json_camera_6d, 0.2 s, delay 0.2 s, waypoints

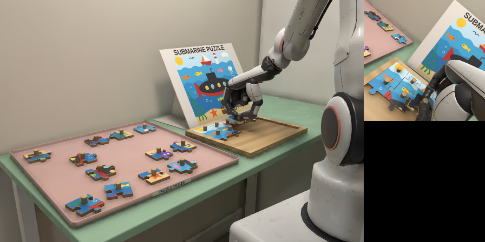R 191 -7 1111, -5 95 32, -75 -24 61, 0, tips 25 51 154, 26 80 156, 10 64 89, -15 61 79, -31 59 72. Base. Camera 374, -1 -95 -30
{"arm": {"position": [0.191, -0.007, 1.111], "rotation": [-0.656, 0.209, -0.725, -0.753, -0.242, 0.612], "gripper": 0.000, "thumb": [0.025, 0.051, 0.154], "index": [0.026, 0.080, 0.156], "middle": [0.010, 0.064, 0.089], "ring": [-0.015, 0.061, 0.079], "little": [-0.031, 0.059, 0.072]}, "base": [0.000, 0.000, 0.000]}

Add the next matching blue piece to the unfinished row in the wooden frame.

{"arm": {"position": [0.200, 0.008, 1.122], "rotation": [-0.637, 0.213, -0.741, -0.770, -0.235, 0.593], "gripper": 0.000, "thumb": [0.025, 0.056, 0.152], "index": [0.027, 0.075, 0.154], "middle": [0.010, 0.064, 0.089], "ring": [-0.015, 0.061, 0.079], "little": [-0.030, 0.059, 0.072]}, "base": [0.000, 0.000, 0.000]}
